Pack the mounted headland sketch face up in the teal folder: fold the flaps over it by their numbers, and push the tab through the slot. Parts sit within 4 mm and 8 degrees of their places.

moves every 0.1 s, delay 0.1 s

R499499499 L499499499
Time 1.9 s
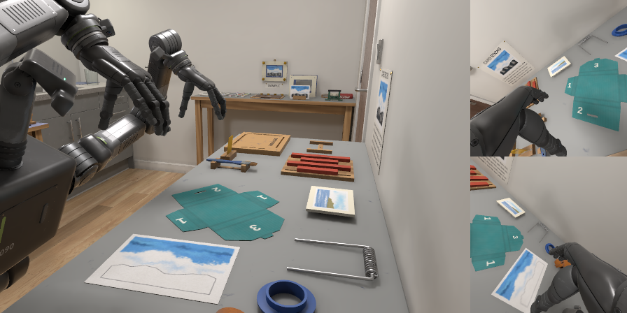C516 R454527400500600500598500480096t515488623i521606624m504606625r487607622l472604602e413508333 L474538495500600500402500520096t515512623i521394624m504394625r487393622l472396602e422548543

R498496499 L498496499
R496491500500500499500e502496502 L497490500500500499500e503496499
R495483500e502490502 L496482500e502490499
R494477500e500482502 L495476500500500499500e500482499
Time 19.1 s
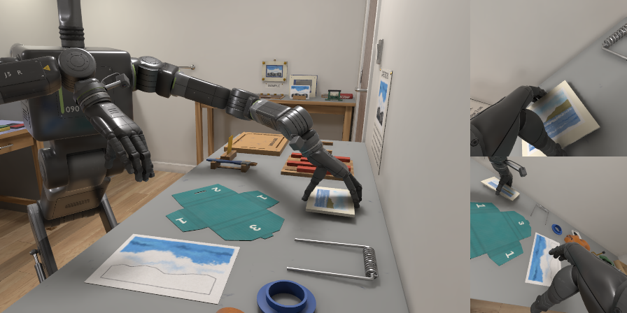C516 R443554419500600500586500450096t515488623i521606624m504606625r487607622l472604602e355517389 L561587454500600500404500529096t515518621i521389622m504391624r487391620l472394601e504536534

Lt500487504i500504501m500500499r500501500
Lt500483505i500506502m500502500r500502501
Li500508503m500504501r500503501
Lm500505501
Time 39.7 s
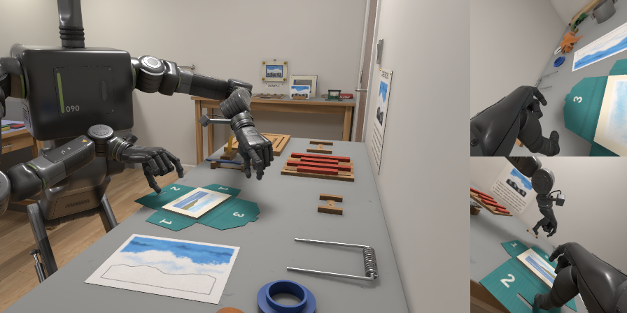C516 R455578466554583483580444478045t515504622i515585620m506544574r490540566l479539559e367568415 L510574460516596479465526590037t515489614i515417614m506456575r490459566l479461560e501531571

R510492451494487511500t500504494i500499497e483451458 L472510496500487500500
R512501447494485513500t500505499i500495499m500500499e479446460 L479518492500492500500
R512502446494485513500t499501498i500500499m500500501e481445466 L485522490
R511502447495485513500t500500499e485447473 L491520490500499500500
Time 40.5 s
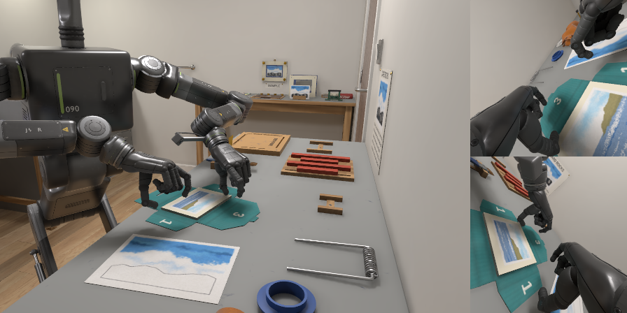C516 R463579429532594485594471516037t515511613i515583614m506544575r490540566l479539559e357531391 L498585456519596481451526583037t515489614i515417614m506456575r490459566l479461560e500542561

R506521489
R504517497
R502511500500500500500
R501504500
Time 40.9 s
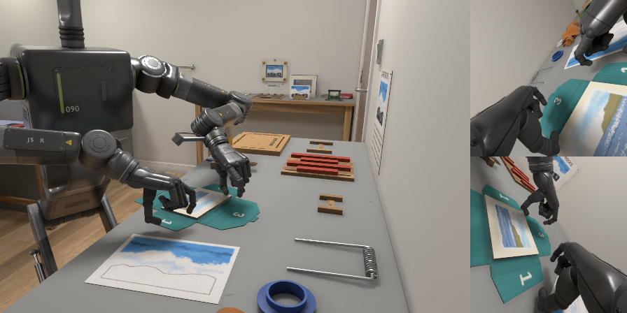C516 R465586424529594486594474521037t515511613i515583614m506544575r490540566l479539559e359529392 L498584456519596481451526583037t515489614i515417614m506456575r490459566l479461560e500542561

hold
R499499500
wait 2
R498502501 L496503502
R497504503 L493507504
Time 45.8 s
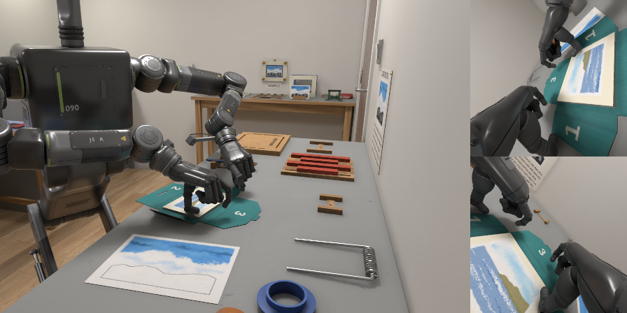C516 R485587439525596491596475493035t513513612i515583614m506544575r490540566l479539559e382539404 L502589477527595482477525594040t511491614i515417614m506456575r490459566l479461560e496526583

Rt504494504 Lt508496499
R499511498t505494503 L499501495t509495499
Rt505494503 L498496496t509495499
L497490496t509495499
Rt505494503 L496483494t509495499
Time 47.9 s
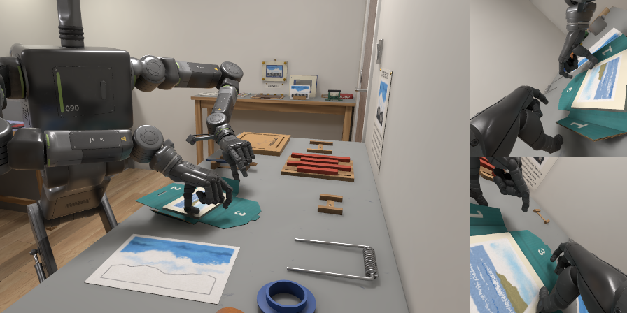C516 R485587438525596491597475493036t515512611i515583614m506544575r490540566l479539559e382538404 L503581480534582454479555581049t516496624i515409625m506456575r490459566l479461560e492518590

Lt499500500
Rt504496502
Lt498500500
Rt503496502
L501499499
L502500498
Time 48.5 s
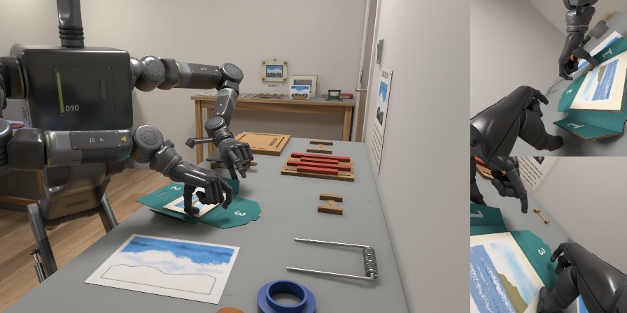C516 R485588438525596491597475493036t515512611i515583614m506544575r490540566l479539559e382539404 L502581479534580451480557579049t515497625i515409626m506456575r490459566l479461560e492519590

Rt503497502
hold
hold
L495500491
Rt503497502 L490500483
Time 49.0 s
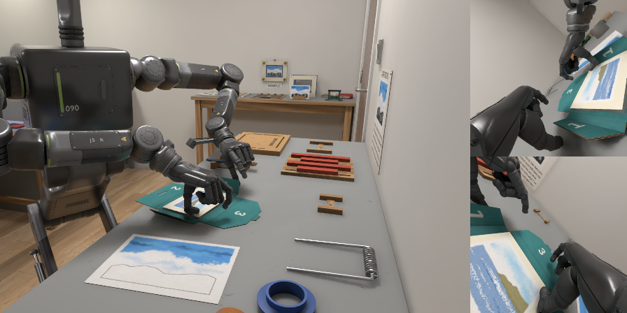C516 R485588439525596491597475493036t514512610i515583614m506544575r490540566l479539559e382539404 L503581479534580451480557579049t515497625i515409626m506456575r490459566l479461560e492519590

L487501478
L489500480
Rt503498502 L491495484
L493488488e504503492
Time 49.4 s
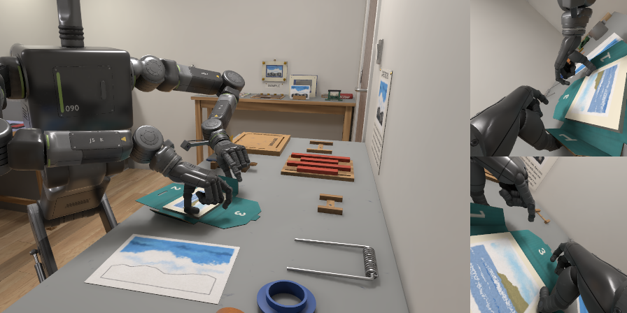C516 R485588439525596491597475493036t514512610i515583614m506544575r490540566l479539559e382539404 L499582472534580451480557579049t514497625i515409626m506456575r490459566l479461560e493527586

Rt502498502 L493487488t501500500
L491489485
L490492482t503497500
L490493481
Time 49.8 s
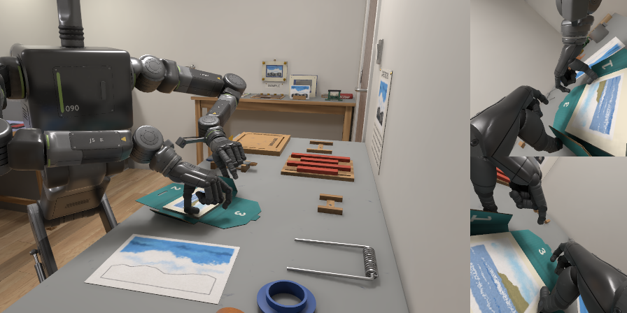C516 R485588439524597491597475493035t514513610i515583614m506544575r490540566l479539559e382539404 L496578468534580451480557579052t513500624i515409626m506456575r490459566l479461560e495529583

L490494482t504496500
L490496483t505496501
L494498489t504497501
Lt504498501
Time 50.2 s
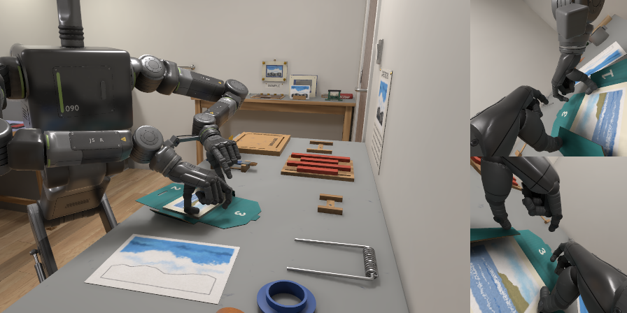C516 R485588439525597491597475493035t514513610i515583614m506544575r490540566l479539559e382539404 L492575461534580451480557580049t514497624i515409626m506456575r490459566l479461560e497534577

hold
Lt502499500
hold
Lt500500499
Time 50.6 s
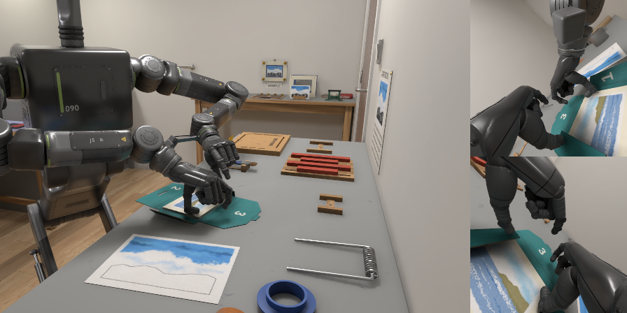C516 R485588439524597491597475493035t514513610i515583614m506544575r490540566l479539559e382539404 L492575460534580451480557579047t517495625i515409626m506456575r490459566l479461560e497535576

Lt500501500
L500503500
L501507500t499502500
L502510502
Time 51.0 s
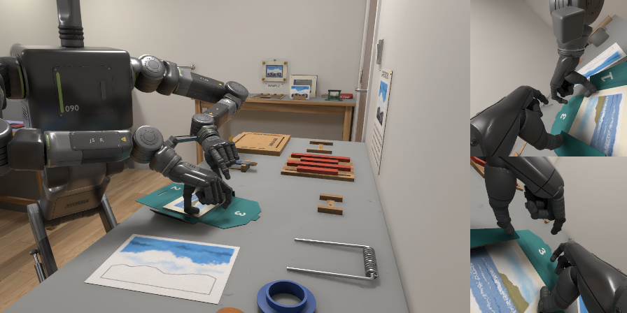C516 R485588439524597491597475493035t514513610i515583614m506544575r490540566l479539559e382539404 L492576460534580451480557579047t517495625i515409626m506456575r490459566l479461560e497535576

L502510502
L501510504t498503500
L500510504t498504500
L499512504t498506499
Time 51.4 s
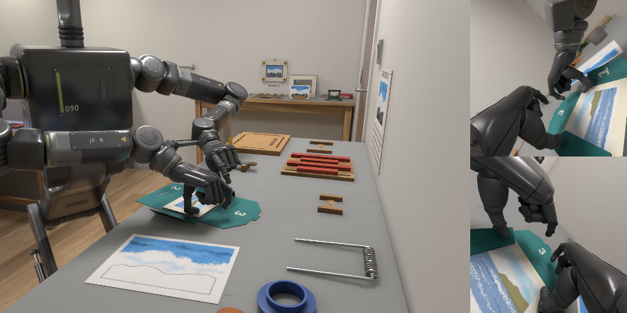C516 R485588439525597491597475493035t514513610i515583614m506544575r490540566l479539559e382539404 L492579461534580450480558579045t516492625i515409626m506456575r490459566l479461560e496536577

L500514504t498509499
Lt499513499
Lt499517499
Lt499522499
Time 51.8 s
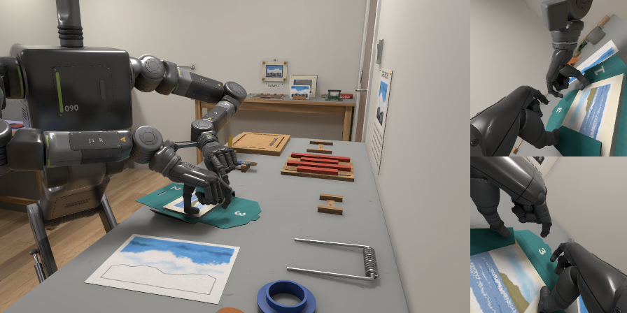C516 R485588439525596491596475493035t514514610i515583614m506544575r490540566l479539559e382539404 L491580463534580451480557579037t515485623i515409626m506456575r490459566l479461560e495536579

L503509499t500524499
Lt500526499
R499500499500497497500t503495504i500501502 Lt500528498
R499485501499492494500 Lt500529497
R489471499498488490500t503494505i500502504 Lt500530496
R472463494498487489500t500497503e461484475 Lt500531495
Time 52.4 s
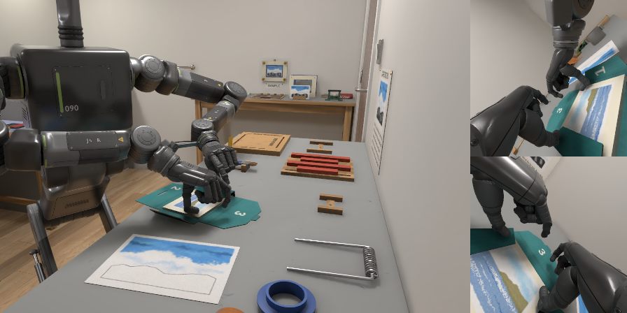C516 R484586439528596492596472497038t516511613i515584616m506544575r490540566l479539559e380538403 L491580463534580450480558579039t515487625i515409626m506456575r490459566l479461560e495536579

R455470487499488489500t499497505i500503505e444486472 Lt501531495
R448480484500488489500t498497505 Lt501531494
R448494484501487489500t499498506i500503506 Lt502529495
R452508485501487490500t500498505i500503504 Lt503526495
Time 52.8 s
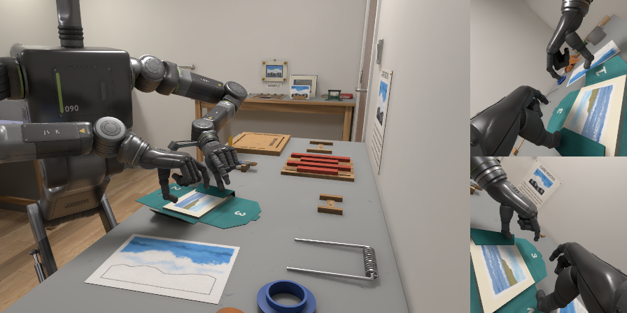C516 R470574435543590495590458514044t516506619i515588621m506544575r490540566l479539559e361534393 L492580462534580450480558579041t515489624i515409626m506456575r490459566l479461560e496536578

R462518492501488490500t500498504i500502503 Lt502523496
R477522502502488490500 Lt501521497
R492518512502490492500t500499501 Lt501519497
R505510518
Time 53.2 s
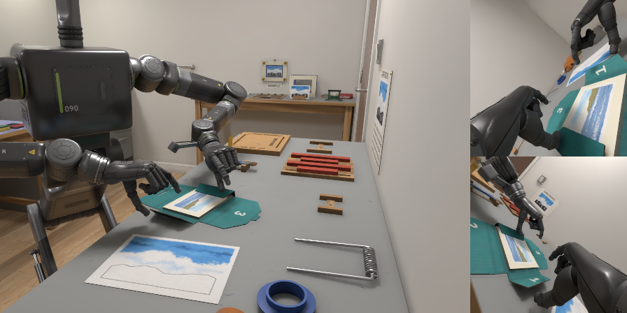C516 R456579433555583505579445527049t515503624i515591625m506544575r490540566l479539559e340539392 L492580463534580451480558579040t515488623i515409626m506456575r490459566l479461560e495536579

R512503521
R513501521 Lt500520499
R510498517 Lt501521499
R508491512 Lt503520499
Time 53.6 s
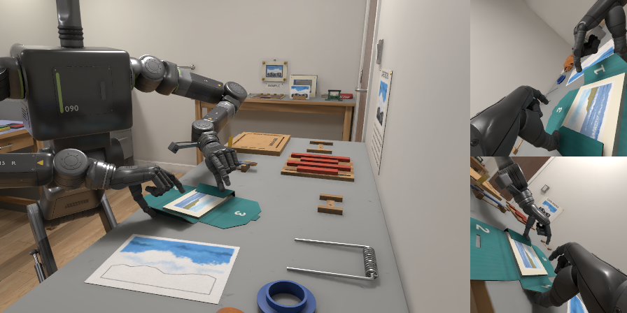C516 R458581440558581508576443530049t515503625i515591625m506544575r490540566l479539559e343545395 L492580463534580451480557579040t515488621i515409626m506456575r490459566l479461560e495536579

R508487511 Lt504520499
R509488513 Lt503519499
R510490516t501503500 Lt503520499
R510492517t502505500 Lt501521499
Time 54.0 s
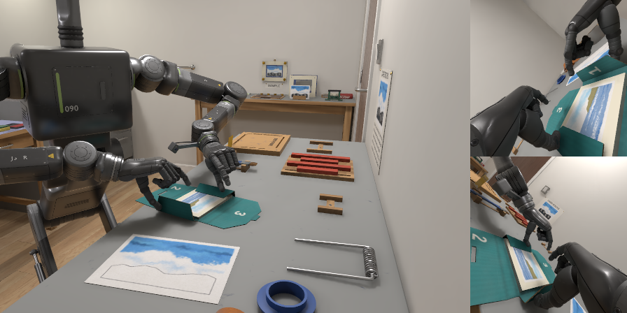C516 R461578445558581508576443530053t514500624i515591625m506544575r490540566l479539559e348546395 L492580463534580451480557580040t515488622i515409626m506456575r490459566l479461560e495536579

R510494517 Lt503521499
R510495517t503506500 Lt502521499
R508497513t503505500 Lt502519499
Rt503503501
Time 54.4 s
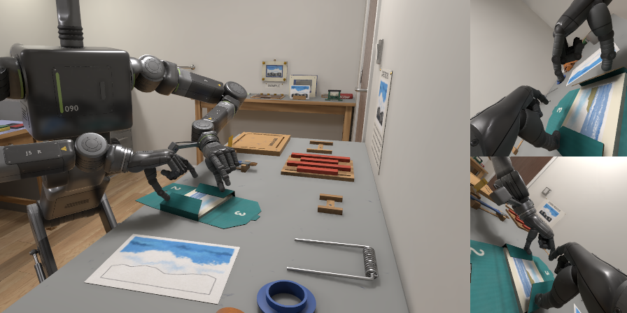C516 R465575452558581508576443530049t514503624i515591625m506544575r490540566l479539559e354547397 L492580463534580451480557579040t516488622i515409626m506456575r490459566l479461560e495536578

R502500501 Lt502520499
L500509500
Rt502500500 Lt502520499
Rt501499500
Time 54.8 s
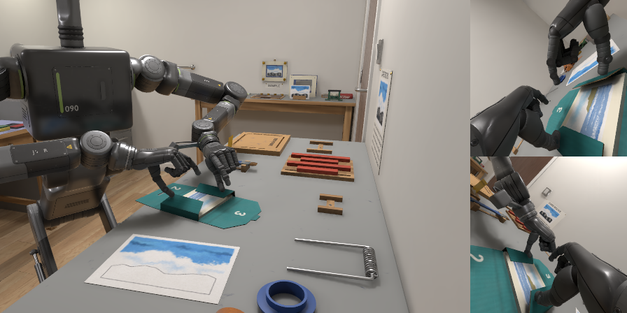C516 R466575453558581508576443530047t516505625i515591625m506544575r490540566l479539559e355548397 L492580463534580451480557579040t516488622i515409626m506456575r490459566l479461560e495536579

hold
R501501499t501498500
hold
R501501499t500498500
Rt500497500
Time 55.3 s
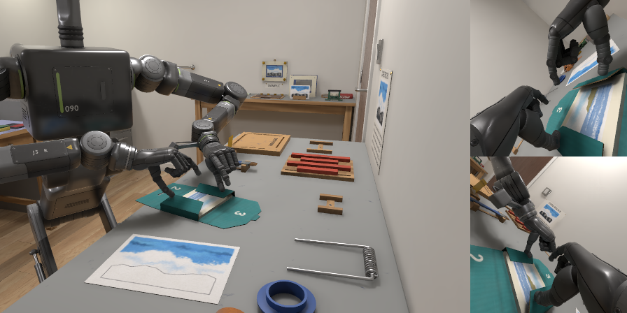C516 R466575453558581508576443530047t516505625i515591625m506544575r490540566l479539559e355548397 L492580463534580451480557580040t516487622i515409626m506456575r490459566l479461560e495536578

Rt499497500
hold
Rt499498499
hold
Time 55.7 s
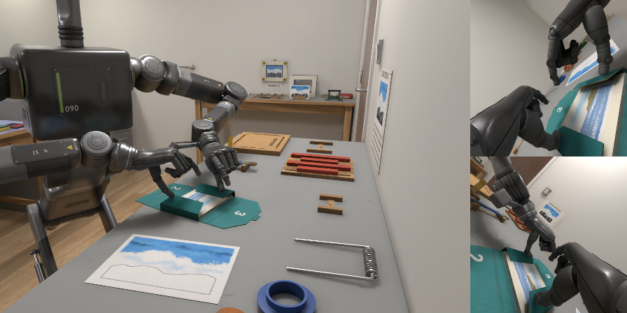C516 R466575453558581508576443530049t516503625i515591625m506544575r490540566l479539559e355548397 L492580463534580451480557579040t516487622i515409626m506456575r490459566l479461560e495536578

R501503500e501499500
R501506500
R501509500
R500510499t499498500
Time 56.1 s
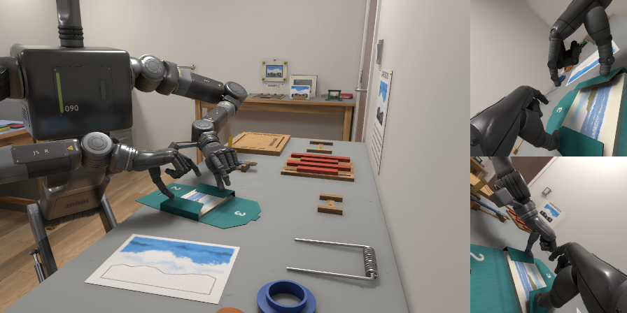C516 R467576454558581508576443530049t515503624i515591625m506544575r490540566l479539559e356548398 L492580463534580451480557579040t516488622i515409626m506456575r490459566l479461560e495536578

R499510498
R498510497
R498507497
R499507498t499495500
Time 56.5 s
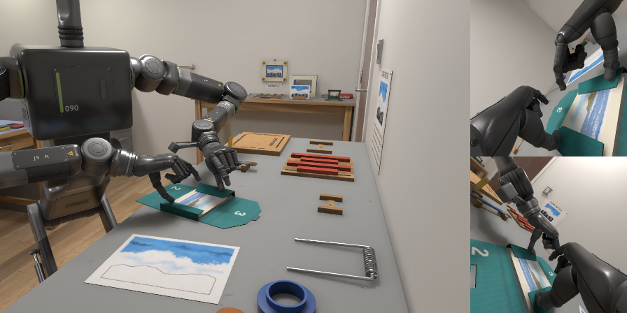C516 R466579453558581508576443530047t515505624i515591625m506544575r490540566l479539559e355550398 L492580463534580451480557579040t516487622i515409626m506456575r490459566l479461560e495536578

Rt499493500 Lt503520499
Rt499491500 Lt502520499
Rt500490500 Lt503520499
Rt500489499 L501507498501500501500t501522499i500499500
Rt500488499 L500498491503503502500
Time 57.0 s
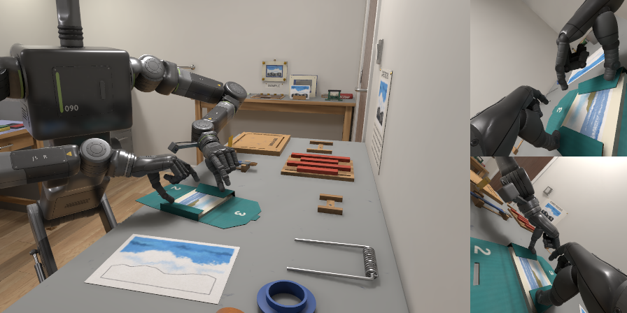C516 R465579453558581508576443530044t515508625i515591625m506544575r490540566l479539559e354550398 L492580463534580451480557579040t516487622i515409626m506456575r490459566l479461560e496536578

Rt500487499 L500490484506506504500t503522499i500499500
Rt500486499 L501492483511507506500t503520498i500498500
L502498486515507508500t503512498
Rt501486498 L502503489517507509500t502506499i501498500
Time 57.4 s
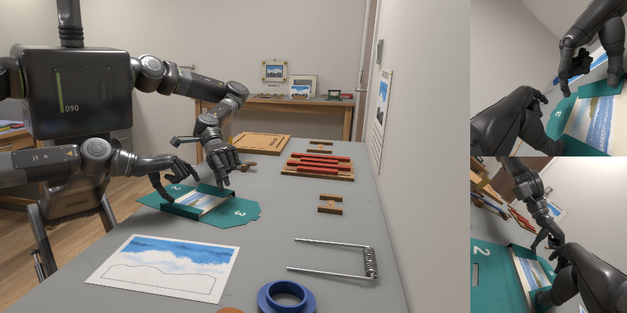C516 R466579454558581508576443530045t515507625i515591625m506544575r490540566l479539559e354550398 L492578459528585456483550585058t517505621i515408626m506456575r490459566l479461560e498534575

Rt501485498 L502504490518507510500i500499500
Rt502485498 L501505490518506510500i500498500e512487475
L501506491518506510500t500500499i500499500e511488473
L499507492517507509500t498503500i500498500
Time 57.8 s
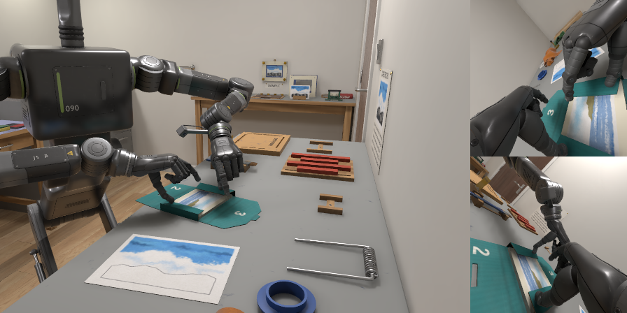C516 R466579453558581508576443531047t515505624i515591625m506544575r490540566l479539559e355550398 L492581455512597478486523596065t519511621i515405626m506456575r490459566l479461560e503528563

L498506493515509508500t498499500
L496505494511512506500t498501501i500498500
L494503496507514505500
Rt502486498 L492501497504516503500t498499501i500499500
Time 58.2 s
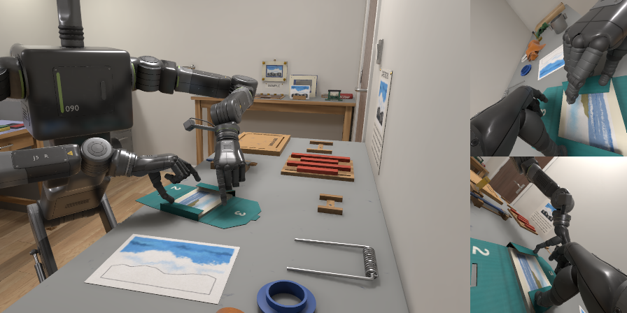C516 R466579453558581508576443531047t515505624i515591625m506544575r490540566l479539559e355550398 L492583454501600495496505600067t517512620i515404626m506456575r490459566l479461560e505527557

L491501498502518503500t498498501i500499500
Rt502486497 L491500498501519502500t498497501
L491500499501518503500i500499500
Rt503486498 L491500500501518502500t499497501
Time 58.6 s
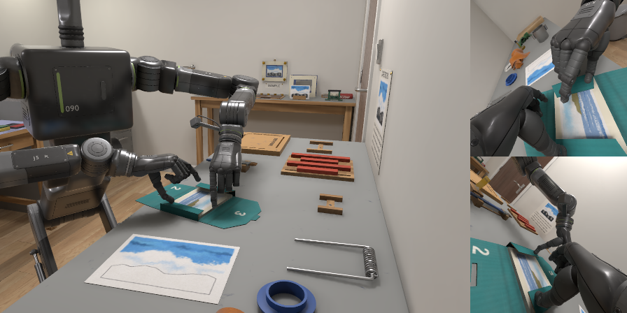C516 R466579453558581508576443531047t516505624i515591625m506544575r490540566l479539559e355550398 L488584453496600500519501598067t516511622i515402625m506456575r490459566l479461560e506527553

Rt504488498 L490501501502518502500t499496501i500499500
Rt504489498 L491500501502519502500t499496501
Rt504490498 L491501501502517502500t499496501
Rt503489498 L494504501501511502500t499496501e501500493
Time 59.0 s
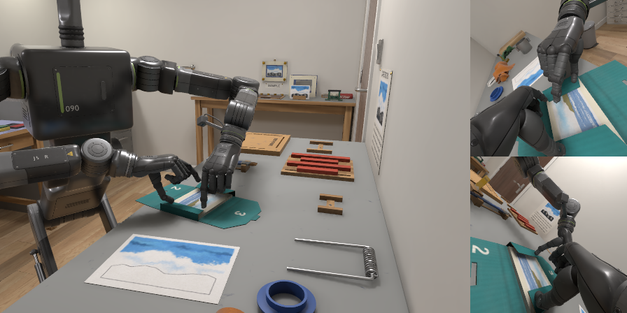C516 R466579453558581508576443531047t516505623i515591625m506544575r490540566l479539559e354550398 L485584454494600503542500591065t515508623i515401625m506456575r490459566l479461560e506528549

L497507501t500496501e500501497
Rt503488499 L499510501t500495501e500502500
L499511501t500496501
Rt503488499 L499511502t500495501
